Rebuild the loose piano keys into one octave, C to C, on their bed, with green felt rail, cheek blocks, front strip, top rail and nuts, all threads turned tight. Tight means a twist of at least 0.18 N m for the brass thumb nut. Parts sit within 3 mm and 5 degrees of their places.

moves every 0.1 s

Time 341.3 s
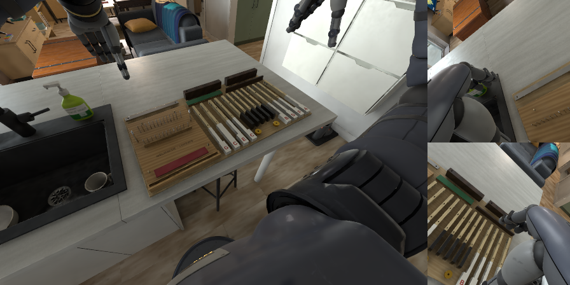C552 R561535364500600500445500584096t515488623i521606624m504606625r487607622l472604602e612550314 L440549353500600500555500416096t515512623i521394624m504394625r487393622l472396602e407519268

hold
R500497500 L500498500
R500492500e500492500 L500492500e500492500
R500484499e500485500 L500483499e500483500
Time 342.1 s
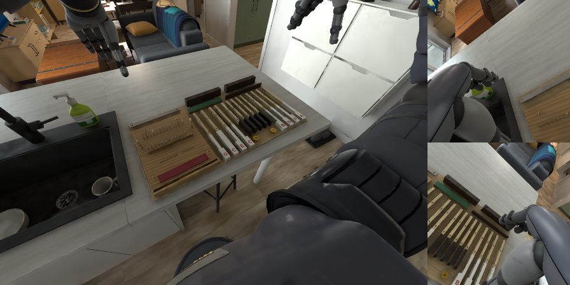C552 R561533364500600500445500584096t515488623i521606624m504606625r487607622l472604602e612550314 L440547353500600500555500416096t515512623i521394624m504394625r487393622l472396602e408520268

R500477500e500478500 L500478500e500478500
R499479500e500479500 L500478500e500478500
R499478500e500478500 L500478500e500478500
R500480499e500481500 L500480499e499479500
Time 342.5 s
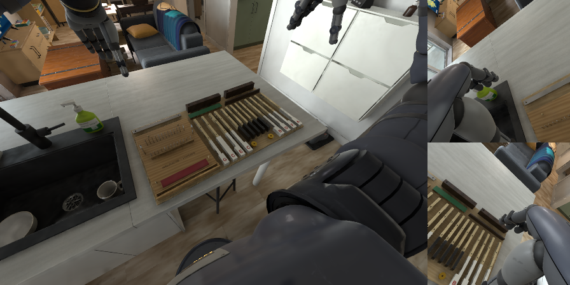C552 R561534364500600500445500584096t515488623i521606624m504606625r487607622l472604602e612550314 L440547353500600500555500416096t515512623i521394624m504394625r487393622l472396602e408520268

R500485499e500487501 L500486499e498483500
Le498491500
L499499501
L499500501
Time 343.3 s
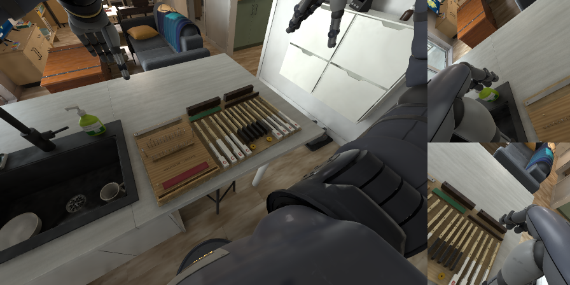C552 R561535363500600500445500584096t515488623i521606624m504606625r487607622l472604602e612551315 L440549353500600500555500416096t515512623i521394624m504394625r487393622l472396602e407520268

B500500491
B500500483
B500500475
R502500500 L502499500 B500500469
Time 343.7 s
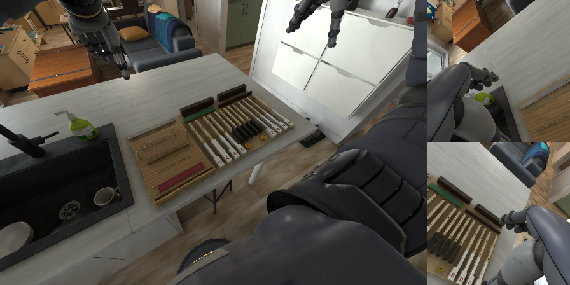C552 R561535363500600500445500584096t515488623i521606624m504606625r487607622l472604602e611550316 L440549353500600500555500416096t515512623i521394624m504394625r487393622l472396602e407520267

B500500463
R502500499 B500500457
B500500450
L501500500 B500500445
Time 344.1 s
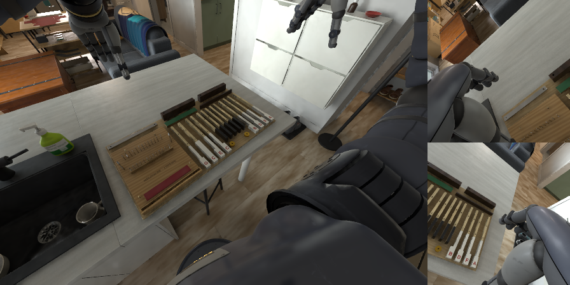C552 R562535363500600500445500584096t515488623i521606624m504606625r487607622l472604602e610551317 L440549353500600500555500416096t515512623i521394624m504394625r487393622l472396602e407519266

B500500440
B500500435
B500500430
R501499499 B500500426
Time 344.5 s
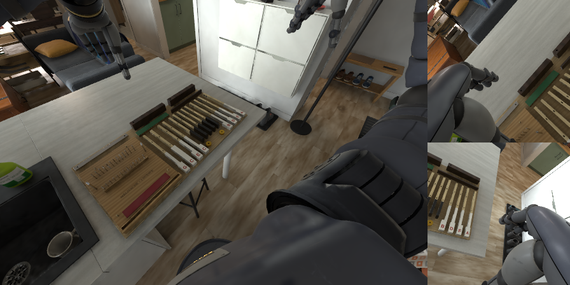C552 R562535363500600500445500584096t515488623i521606624m504606625r487607622l472604602e609551317 L440549353500600500555500416096t515512623i521394624m504394625r487393622l472396602e406519265

B500500423
B500500421
B500500418
B500500416
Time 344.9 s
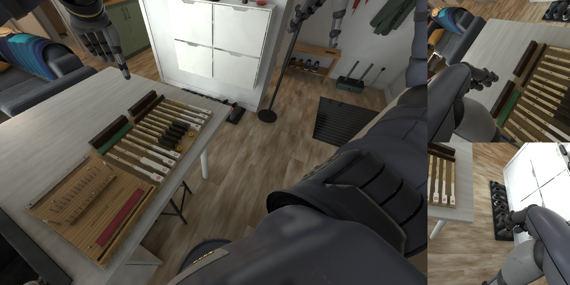C552 R562535363500600500445500584096t515488623i521606624m504606625r487607622l472604602e609551318 L440549353500600500555500416096t515512623i521394624m504394625r487393622l472396602e406519265

B500500414
L501499499 B500500414
B500500413
B500500414
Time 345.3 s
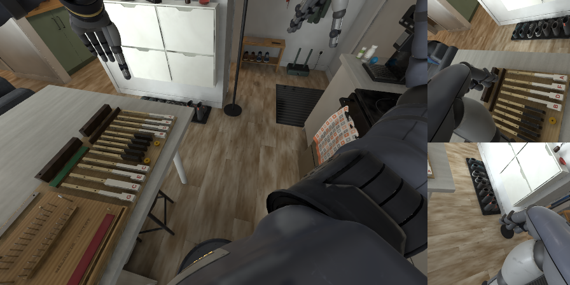C552 R562535363500600500445500584096t515488623i521606624m504606625r487607622l472604602e609551318 L441549353500600500555500416096t515512623i521394624m504394625r487393622l472396602e406519265

B500500414
B500500416
B500500418
B500500422
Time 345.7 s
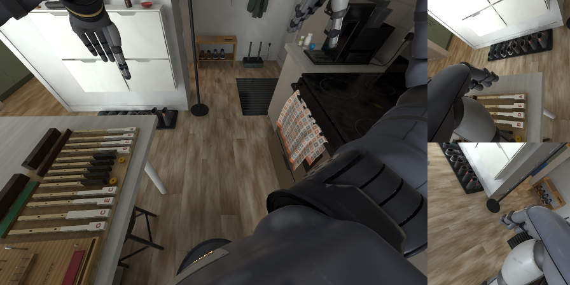C552 R562535363500600500445500584096t515488623i521606624m504606625r487607622l472604602e609551317 L441549353500600500555500416096t515512623i521394624m504394625r487393622l472396602e406519265

B500500425
B500500428
B500500432
L499500499 B500500437
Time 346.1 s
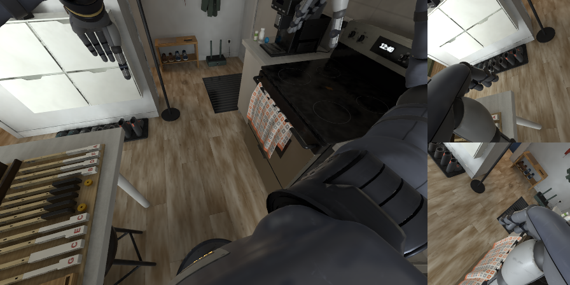C552 R562535363500600500445500584096t515488623i521606624m504606625r487607622l472604602e609551317 L441549353500600500555500416096t515512623i521394624m504394625r487393622l472396602e407519266

B500500443
B500500448
R498500500 B500500454
B500500459
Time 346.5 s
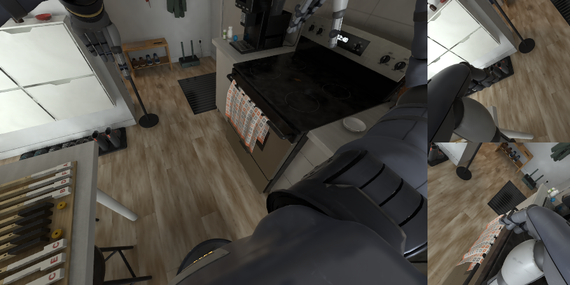C552 R562535363500600500445500584096t515488623i521606624m504606625r487607622l472604602e610551316 L440549353500600500555500416096t515512623i521394624m504394625r487393622l472396602e407519267

L498500500 B500500466
B500500473
B500500480
R498499499 L499500499 B500500486
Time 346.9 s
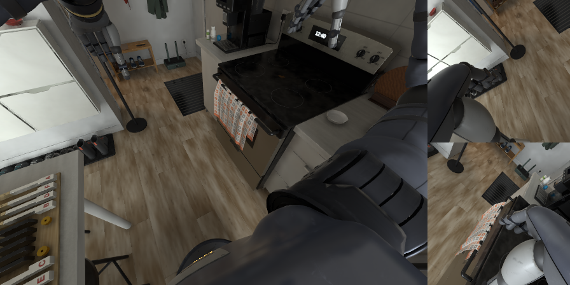C552 R562535363500600500445500584096t515488623i521606624m504606625r487607622l472604602e611551315 L440549353500600500555500416096t515512623i521394624m504394625r487393622l472396602e407519268

R498499500 L498500498
B504500498
B513500500
R498500501 B524500500
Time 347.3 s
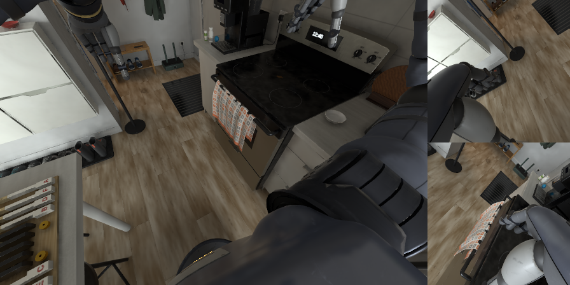C552 R561535364500600500445499584096t515488623i521606624m504606625r487607622l472604602e612551315 L440548353500600500555501416096t515512623i521394624m504394625r487393622l472396602e407520268

B535500500
B546500500
B554500500
B561500499
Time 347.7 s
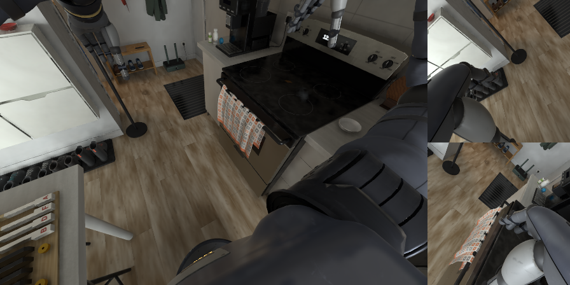C552 R561535364500600500445500584096t515488623i521606624m504606625r487607622l472604602e613550312 L440549353500600500555500416096t515512623i521394624m504394625r487393622l472396602e409519265

L499500501 B565500499
B567500499
B567500499
B565500499
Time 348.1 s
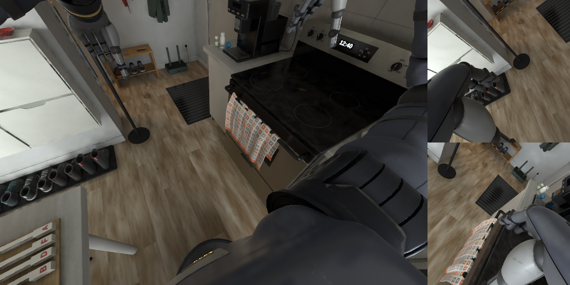C552 R561535364500600500445500584096t515488623i521606624m504606625r487607622l472604602e614550311 L440549353500600500555500416096t515512623i521394624m504394625r487393622l472396602e409519265

B561500499
B554500499
B546500499
B537500499
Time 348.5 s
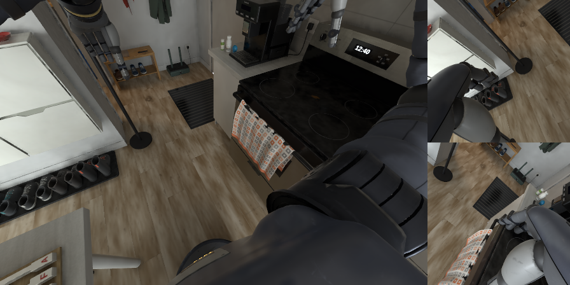C552 R561535363500600500445500584096t515488623i521606624m504606625r487607622l472604602e613550312 L440549353500600500555500416096t515512623i521394624m504394625r487393622l472396602e409519265

B526500500
B514500500
B504500502
B500500506
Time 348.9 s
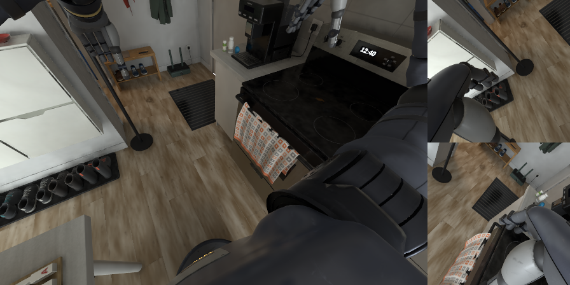C552 R561535363500600500445500584096t515488623i521606624m504606625r487607622l472604602e612550314 L440549353500600500555500416096t515512623i521394624m504394625r487393622l472396602e408519268

B499500512
B499500519
B500500526
R497501502 B500500532
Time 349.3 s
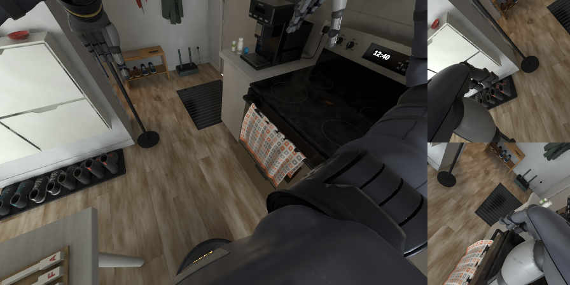C552 R561535364500600500445500584096t515488623i521606624m504606625r487607622l472604602e613550313 L440549353500600500555500416096t515512623i521394624m504394625r487393622l472396602e408519269

B500500537
R499499498 L499499498 B500500543
B500500549
L499500499 B500500554
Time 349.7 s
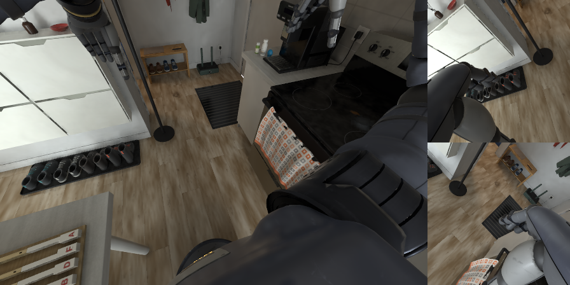C552 R561535364500600500445500584096t515488623i521606624m504606625r487607622l472604602e613550312 L440549353500600500555500416096t515512623i521394624m504394625r487393622l472396602e408519270

R498500501 B500500559
L498501500 B500500563
B500500568
B500500572
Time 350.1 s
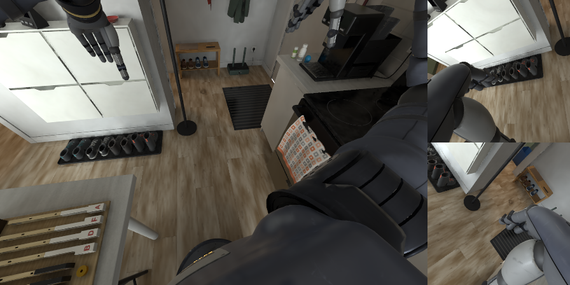C552 R561535364500600500445500584096t515488623i521606624m504606625r487607622l472604602e614550311 L439549353500600500555500416096t515512623i521394624m504394625r487393622l472396602e408520270

B500500575
B500500578
B500500581
B500500583
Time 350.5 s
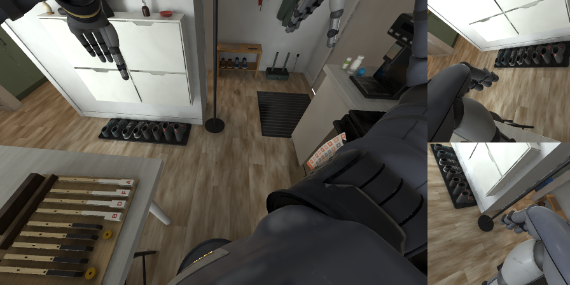C552 R561535364500600500445500584096t515488623i521606624m504606625r487607622l472604602e615550311 L440549353500600500555500416096t515512623i521394624m504394625r487393622l472396602e408520271

B500500585
R499499499 L499499498 B500500586
B500500587
B500500587
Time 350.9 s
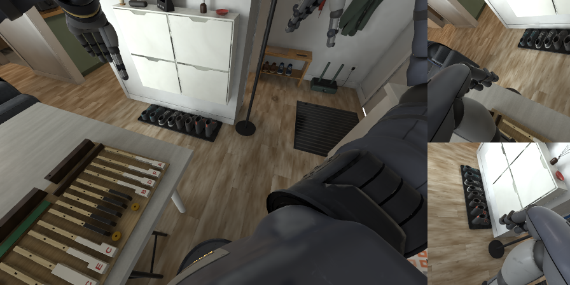C552 R561535364500600500445500584096t515488623i521606624m504606625r487607622l472604602e615550311 L439549353500600500555500416096t515512623i521394624m504394625r487393622l472396602e408519271

B500500587
B500500586
B500500585
B500500583
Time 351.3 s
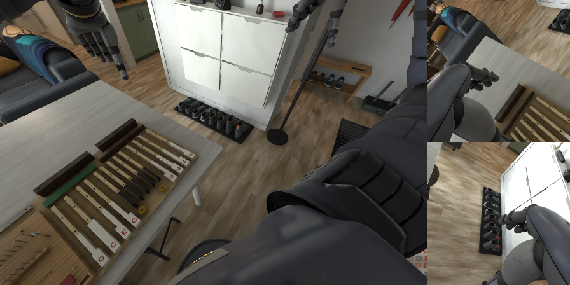C552 R561535364500600500445500584096t515488623i521606624m504606625r487607622l472604602e615550311 L439549353500600500555500416096t515512623i521394624m504394625r487393622l472396602e408519270

B500500581
B500500578
B500500575
L501500500 B500500572
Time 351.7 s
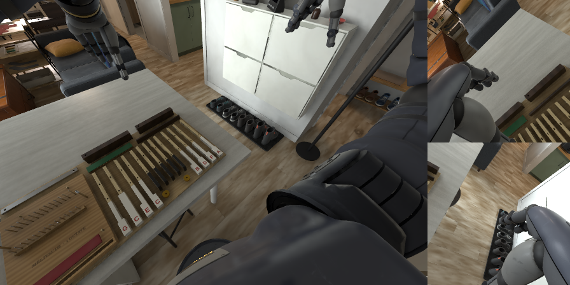C552 R561535364500600500445500584096t515488623i521606624m504606625r487607622l472604602e614550311 L439549353500600500555500416096t515512623i521394624m504394625r487393622l472396602e408519270

B500500568
R501500499 B500500563
B500500558
B500500553
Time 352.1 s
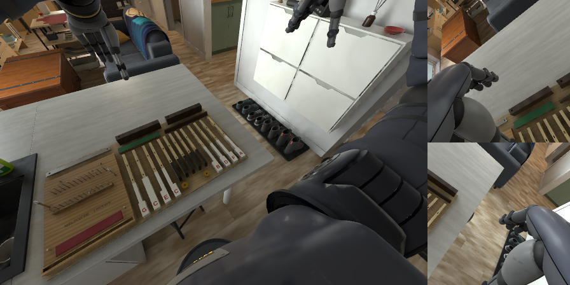C552 R561535364500600500445500584096t515488623i521606624m504606625r487607622l472604602e614550312 L440549353500600500555500416096t515512623i521394624m504394625r487393622l472396602e408520270

B500500548
B500500543
L501499500 B500500537
R501500499 B500500531
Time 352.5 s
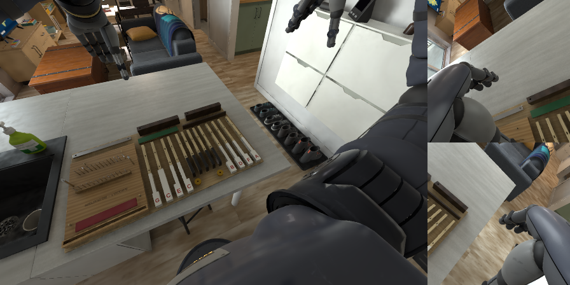C552 R561535364500600500445500584096t515488623i521606624m504606625r487607622l472604602e613550313 L440549353500600500555500416096t515512623i521394624m504394625r487393622l472396602e408520269

B500500525
L501500500 B500500518
B500500512
R502500500 L502500500
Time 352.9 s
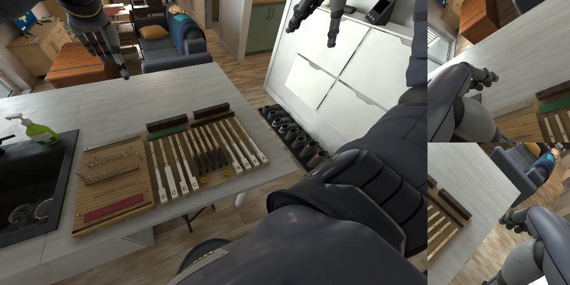C552 R561535364500600500445500584096t515488623i521606624m504606625r487607622l472604602e612550314 L440549353500600500555500416096t515512623i521394624m504394625r487393622l472396602e407519268

hold
hold
hold
hold
R499499499
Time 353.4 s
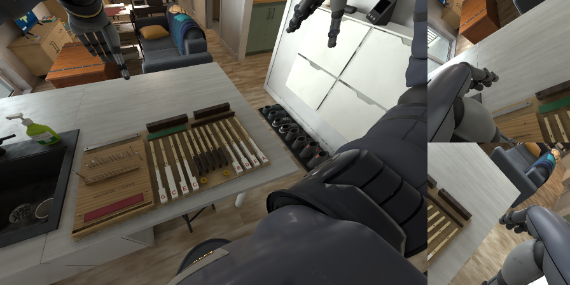C552 R561535364500600500445500584096t515488623i521606624m504606625r487607622l472604602e612551314 L440549353500600500555500416096t515512623i521394624m504394625r487393622l472396602e407519268

hold
hold
hold
hold
Le499508503
